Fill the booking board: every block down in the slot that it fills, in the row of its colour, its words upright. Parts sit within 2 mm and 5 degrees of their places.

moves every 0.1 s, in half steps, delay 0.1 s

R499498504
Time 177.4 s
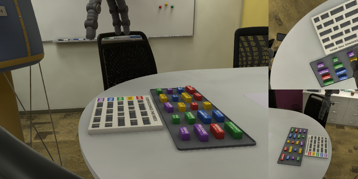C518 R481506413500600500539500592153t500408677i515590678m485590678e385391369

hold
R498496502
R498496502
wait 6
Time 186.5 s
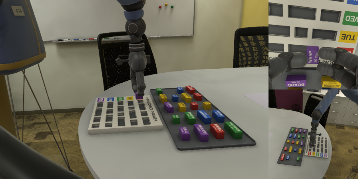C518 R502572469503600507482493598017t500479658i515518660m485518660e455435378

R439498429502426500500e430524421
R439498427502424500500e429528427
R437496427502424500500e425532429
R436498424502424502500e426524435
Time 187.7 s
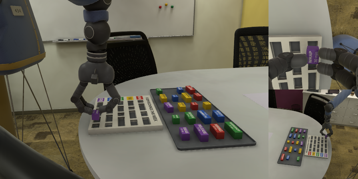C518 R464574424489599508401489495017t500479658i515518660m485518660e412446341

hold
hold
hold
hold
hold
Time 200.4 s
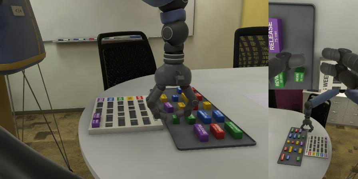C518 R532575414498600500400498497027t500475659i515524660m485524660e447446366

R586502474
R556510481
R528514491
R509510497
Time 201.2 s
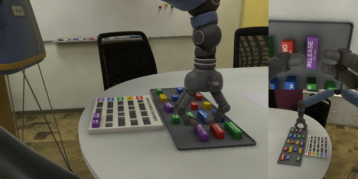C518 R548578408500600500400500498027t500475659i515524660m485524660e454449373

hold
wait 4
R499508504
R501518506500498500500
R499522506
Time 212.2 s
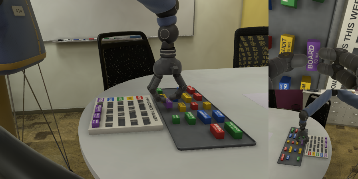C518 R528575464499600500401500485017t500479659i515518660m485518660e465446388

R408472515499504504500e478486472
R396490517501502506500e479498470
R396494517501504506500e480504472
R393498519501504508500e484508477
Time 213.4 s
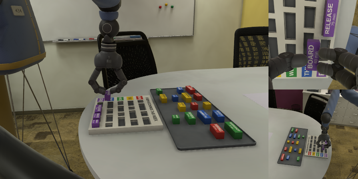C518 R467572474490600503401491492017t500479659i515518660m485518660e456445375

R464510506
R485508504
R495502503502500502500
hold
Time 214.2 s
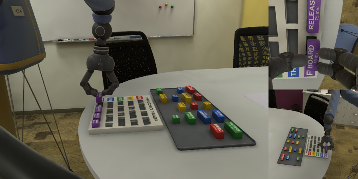C518 R461574475488599503401488493017t500479659i515518660m485518660e456448375

R500508502
R499518504498500502500
R499518504
R500512502
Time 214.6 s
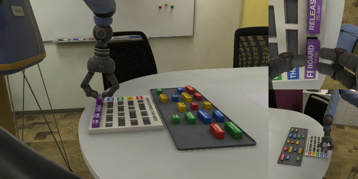C518 R461577475487599502401487493017t500479659i515518660m485518660e457449376

R498508502500500500500
R498506502
R500504500
R502502500
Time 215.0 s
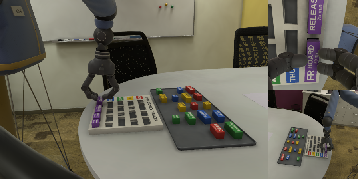C518 R461579475486599502401487493017t500479659i515518660m485518660e458451377

R500504502497500493500
R495504503496500487500
R493504503496500485500
R493504503496500487500
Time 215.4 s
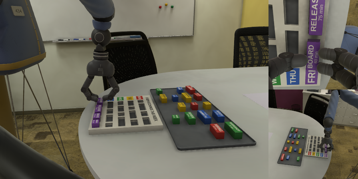C518 R461581475493600500400493493017t500479659i515518660m485518660e459452378

R495502503497500491500
hold
hold
R498498502i500498500
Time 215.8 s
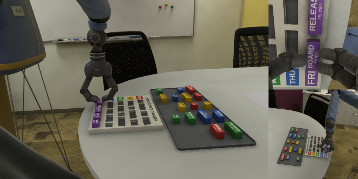C518 R461581475497600499400497493017t500479659i515518660m485518660e460452379

Rt500501500i500499500m500499500
Rt500499500i500501500m500501500
Rt500497500i500502500m500502500
R500486502498504500500i500503500m500503500e498486498
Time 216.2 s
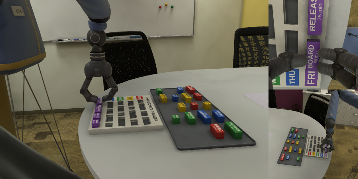C518 R460581475497600499400497493018t500478659i515519660m485519661e460452379

R506474503498510500500t500499500
R529468507500532500500t500497500i500505500m500505500
R553472511500554500500t500498500
R571480514500568500500e501494504
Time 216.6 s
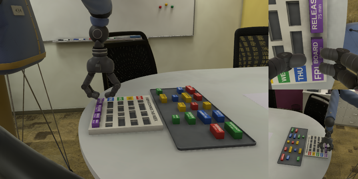C518 R466576476497600500401497515026t500475659i515523661m485523661e459448379

R576492517500574498500e508500513
R576496519500576498500e509508510
R572496516500578498500e510512512
R567498513498578500500e512514512
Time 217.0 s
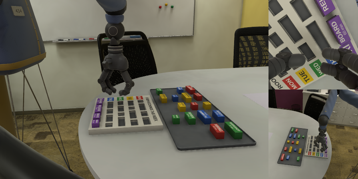C518 R483575479497600501424497565028t500475659i515524661m485524661e462449382

R564498515498576498500e512514512
R564498517500576498500e512516514
R564496515500576498500e512512514
R563498513498576498500
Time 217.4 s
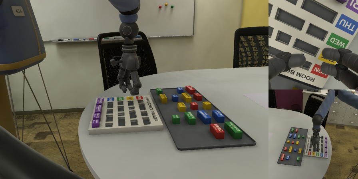C518 R495575482498600502463498593028t500475659i515524661m485524661e464450385

R560498514498578498500
R560498516498576500500e518504525
R560498514500576500500e519482534
R564496515498576498500e519484534
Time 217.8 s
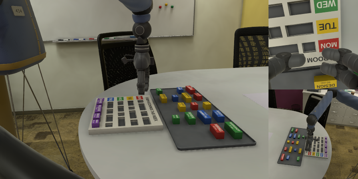C518 R510575484499600501525499597028t500475659i515524661m485524661e469451392

R564498515498578498500e518508527
R566498515498578500500e521522532
R568496516500576500500e521516534
R570498516498576500500e523494544
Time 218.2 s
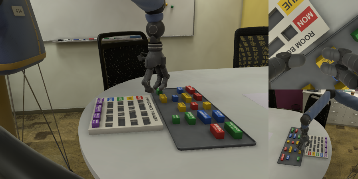C518 R523575487499600501568500573028t500475659i515524661m485524661e472452398

R574498517498576498500e523494546
R576498519498572498500e523514544
R570504516500564498500e523528544
R551508511500548500500
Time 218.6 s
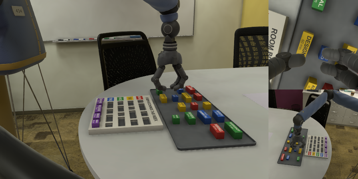C518 R539576490500600500596500528028t500475659i515524661m485524661e477452407

R527512507500530500500
R508510503498514498500
hold
hold
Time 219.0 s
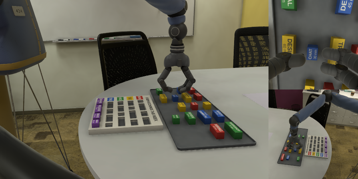C518 R544578491499600500600501509028t500475659i515524661m485524661e480456412

hold
R498510500500500500500
R496522497500502500500
R496526497
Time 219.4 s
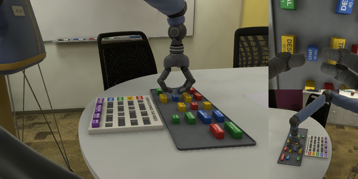C518 R544580490500600500600500509028t500475659i515524661m485524661e480456412

R496518499t500506499i500495499m500495499
R498510502t500507499i500494499m500494499
R498504502t500506500
Ri500495500m500495500
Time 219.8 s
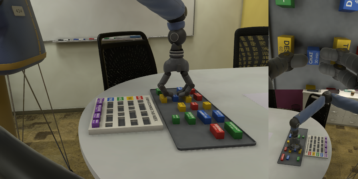C518 R544584490500600500600500508018t500480658i515520660m485520660e480459412

Rt500498500i500499500m500499500
Rt500500498i500498499m500499499
Rt500501498i500499499m500499499
Rt500503499i500498499m500497499
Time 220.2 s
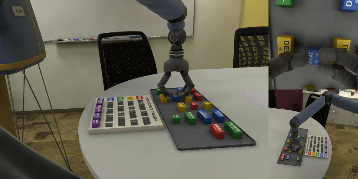C518 R544584490500600500600500508018t500479658i515519660m485519660e480460412

hold
R498496502
R498486502
R496470499500496500500
R484448487500478498500e488464478
R466438472500456498500e478446462
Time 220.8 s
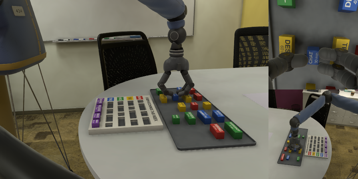C518 R544580490500600500599500511017t500479659i515519659m485519660e479456410

R449450455498436498500
R437474443498426498500
R433490438500422498500
R437496441500422498500e454480425
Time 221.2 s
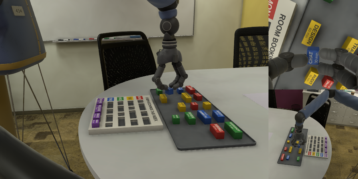C518 R534572481502600500587498549017t500479659i515519659m485518660e473448400

R438498445500422498500e456480436
R442496448500422498500e454484435
R442496448500420498500e452486437
R444496448502420498500e451488441
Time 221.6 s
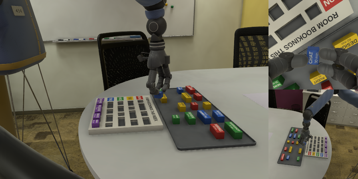C518 R522572469504600502547496588017t500479659i515519659m485518660e463443385

R445498450502422498500e449490441
R446498448502422498500e447492440
R446498448502422500500e448494445
R445496450502422500500e448496447
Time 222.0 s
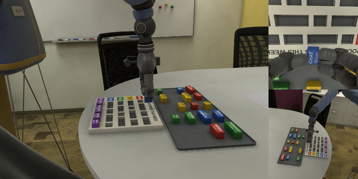C518 R508572457503600506484494599017t500479659i515519659m485518660e449440370

R445496450504420501500e447496451
R444498448504420501500e443522442
R444498448502422500500e445532444
R441498443502422500500e447518455
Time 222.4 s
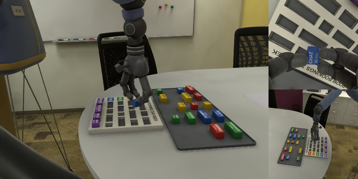C518 R497572446499600510433492574017t500479659i515519659m485518660e437442358

R440496445502422502500e446508457
R437496441502422502500e444524456
R435498440502426502500e444528458
R437500443502432502500e447514465
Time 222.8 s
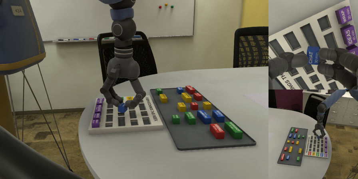C518 R486572435493599510406491533017t500479659i515519659m485518660e428444351

R454506460500450502500
R473510477500468502500
R489508492498484502500
R496502497
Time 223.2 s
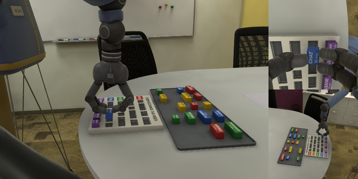C518 R476574426489599507401490495017t500479659i515519659m485518660e420446345

hold
hold
R497508504
R497520504502502500500
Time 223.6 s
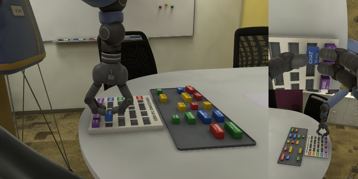C518 R475574425489599506401489493017t500479659i515519659m485518660e420446346

R497520504
R498512502
R497508504
R498506502
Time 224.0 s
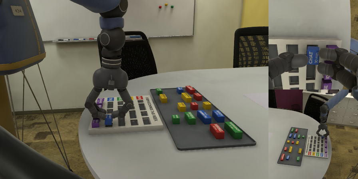C518 R475579426488599507401489494017t500479659i515519659m485518660e421449346

R500504500
R502502500500500498500
R500502502497500493500
R495504505492500488500
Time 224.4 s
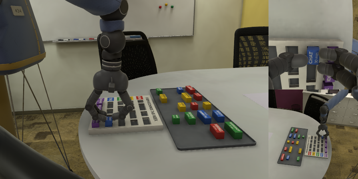C518 R476580425489599507401489494017t500479659i515519659m485518660e421449346

R491504505489500484500
R493504505489498484500
hold
R497498504
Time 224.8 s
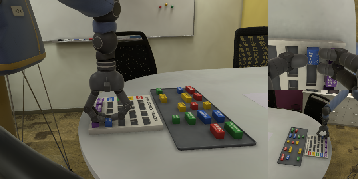C518 R475581426499600500400499493017t500479659i515519660m485518660e421450346

Re498496500
hold
hold
R498498502i500499500m500498499
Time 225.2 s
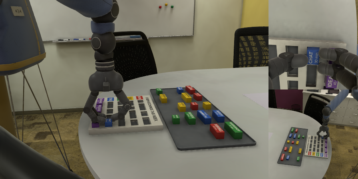C518 R475581426499600500400499493017t500479659i515519660m485518660e421449346

Rt500501500m500499500
Rt500499500i500501500m500501500
Rt500497500i500502500m500502500
R500486502
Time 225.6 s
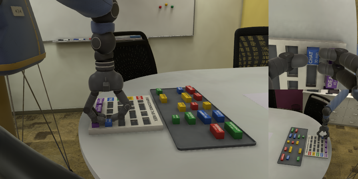C518 R475582426499600500400499493018t500479659i515519660m485519660e421449346

R506474503t500497500i500504500m500504500
R531466507500502500500t500497500i500504500m500504500
R561468510
R589478515500502500500e551482535
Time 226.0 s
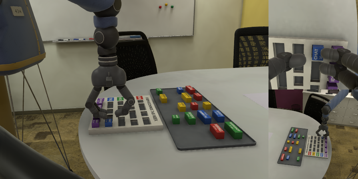C518 R481576427499600500400499494026t500475659i515523660m485523660e424446348

R601492517e563488545
R607496518498502498500e567494550
R605498516498502498500e563500549
R605496516500502498500e560500551
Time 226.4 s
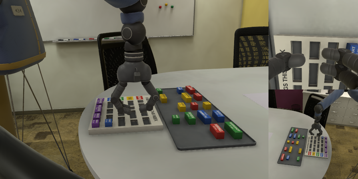C518 R504575430499600500400499496027t500474659i515524660m485524660e438444358

R603496515500502498500e558498552
R605496518500504498500
R605496518
R605498518
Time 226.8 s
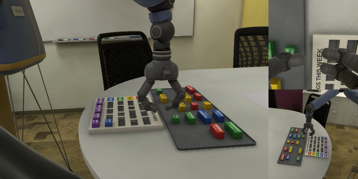C518 R523575432499600500400499498027t500474659i515524660m485524660e447443367

R605498516499502496500e560512565
R605498518499504496500e557506568
R603498517
R603496515500502498500
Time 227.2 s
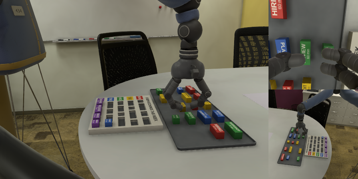C518 R546576435499600500400499499027t500474659i515524660m485524660e460444381

R603496515500502498500
R597500514498502498500
R585504514498502498500
R557510510
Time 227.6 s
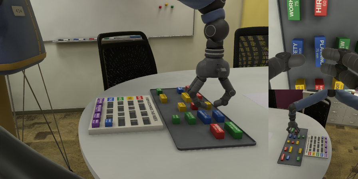C518 R569576438499600501400499501027t500474659i515524660m485524660e474449401

R528514505
R508508501
hold
hold
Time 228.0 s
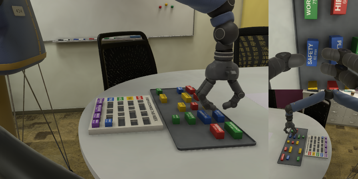C518 R573578438500600500400500501027t500474659i515524660m485524660e476452405

hold
R499508504
R499520504
R499524504
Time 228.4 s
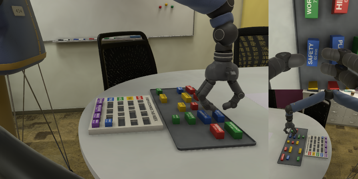C518 R573580439500600500400500501027t500474659i515524660m485524660e476452405

R500516502t500506500i500496500m500496500
R498506502t500507500i500495500m500495500
R498502502m500495500
Rt500503500i500495500m500495500
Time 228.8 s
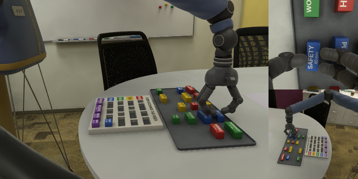C518 R574583439500600500400500501018t500480659i515520660m485520660e477455406

Rt500498500i500500501m500499500
R498500502t500500498i500499499m500498499
Rt500501498i500498499
Rm500498499
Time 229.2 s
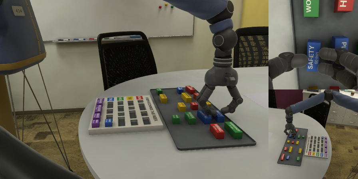C518 R573584439500600500400500501018t500479658i515519660m485519660e477455406

hold
R498496502
R498484502
R496470501t500503499m500497499
R479448503i500498499e492470488
R455436503500500502500e479456470
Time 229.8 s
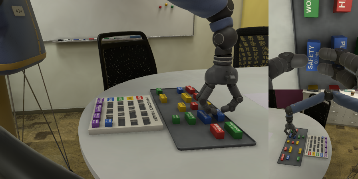C518 R573581439500600500400500501017t500479658i515519660m485519660e477454405

R423448501e467464446
R399474499501498504500e459480432
R391490500e457488432
R388498501501498506500
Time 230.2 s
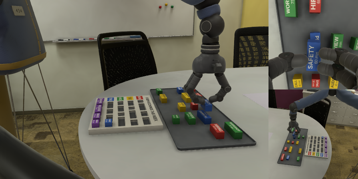C518 R559572439499600500400499501017t500479658i515519660m485518660e469445393

R388498503501496506500
R386496503503496507500
R386498501503498507500e455498444
R384498501501498506500
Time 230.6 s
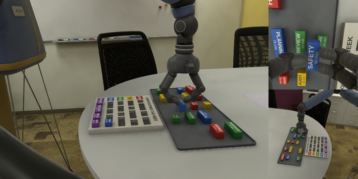C518 R536572440497600501400497498017t500479658i515519660m485518660e458443379

R388496501501498506500
R388498501501498508500
R386500501503496509500e457506454
R388498501e455504456
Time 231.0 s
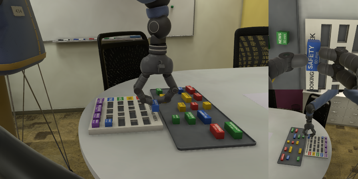C518 R510572440493600502400493496017t500479658i515519660m485518660e446442366

R386498501501498506500e455508456
R388498501501498506500e456510460
R394498502501498506500e458510462
R404502502e461512467
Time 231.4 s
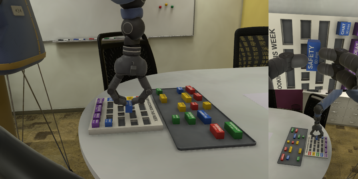C518 R490572440491600503401491495017t500479658i515519660m485518660e438443359

R433508503e475514478
R461512502e488512488
R483508503501498504500
hold
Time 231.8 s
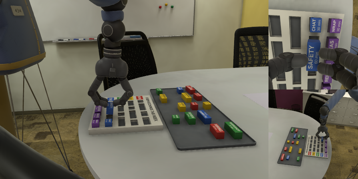C518 R474574440489599503401489494017t500479658i515519660m485518660e433445354

hold
hold
R500508500
R500518500498498502500
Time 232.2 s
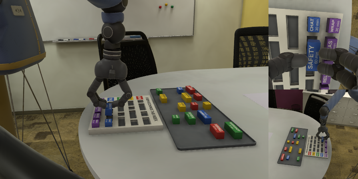C518 R474574440488599503401488493017t500479658i515519660m485518660e433445354

R500520502
R500514502
R498510502
R498506500
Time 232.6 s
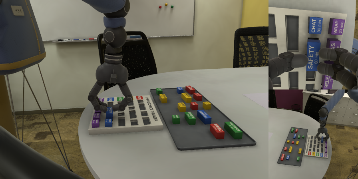C518 R475578440487599502401487493017t500479658i515519660m485518660e435447356

R500502500
R500502500
R498502502499500494500
R495504503496500487500
